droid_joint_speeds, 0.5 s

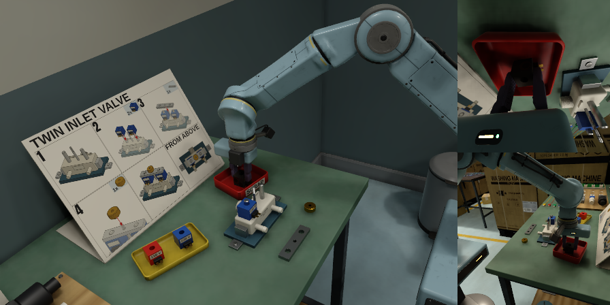R joints -9 41 12 84 -27 65 -85, 617 169 33, 0 1 -100, -100 -2 0, 29. Torso joints 446. Base. Camera 160 803 603, 53 -66 -53, -82 -57 -11

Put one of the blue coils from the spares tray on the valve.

[0.00, 0.00, 0.00, 0.00, 0.00, 0.00, 0.00, 0.44, 0.000, 0.000, 0.000, 0.000]
